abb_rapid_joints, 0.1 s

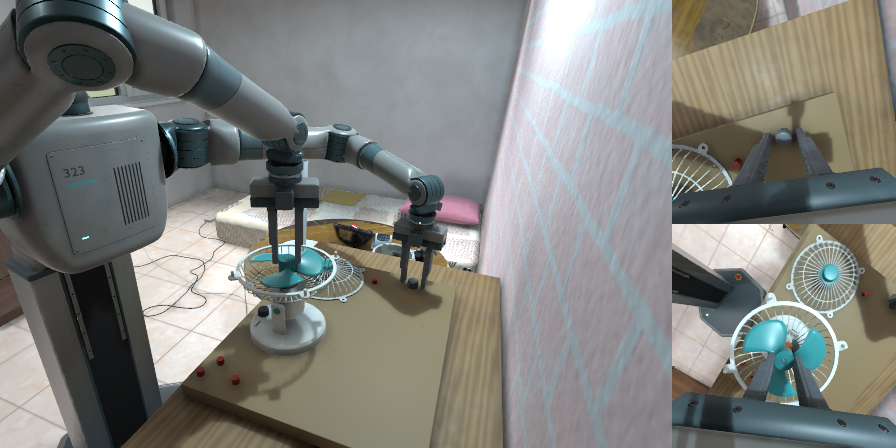R joints 126 -9 -114 98 -54 61 144, 450 162 219, 0 0 -100, 82 58 0, 35. L joints 84 61 -93 86 87 -81 -63, 624 491 49, 0 0 -100, 100 4 0, 46. Torso joints 674. Base. Camera 889 -386 611, -46 78 -41, 85 52 3
T_ROB_R: MoveAbsJ [126.1,-8.7,-113.6,98.2,-53.6,60.9,144.3], vmax, fine, tool0;
T_ROB_R: g_MoveTo 34.7;
T_ROB_L: MoveAbsJ [83.8,61.1,-92.8,86.0,87.1,-81.5,-62.7], vmax, fine, tool0;
T_ROB_L: g_MoveTo 45.9;
Set_torso [673.8];
Set_base [0.0,0.0,0.0];

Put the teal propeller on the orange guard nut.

T_ROB_R: MoveAbsJ [125.4,-9.1,-114.4,98.6,-54.5,59.8,144.9], vmax, fine, tool0;
T_ROB_R: g_MoveTo 0.6;
T_ROB_L: MoveAbsJ [83.5,61.2,-92.8,86.2,86.9,-81.0,-62.6], vmax, fine, tool0;
Set_base [-0.1,-0.1,0.0];
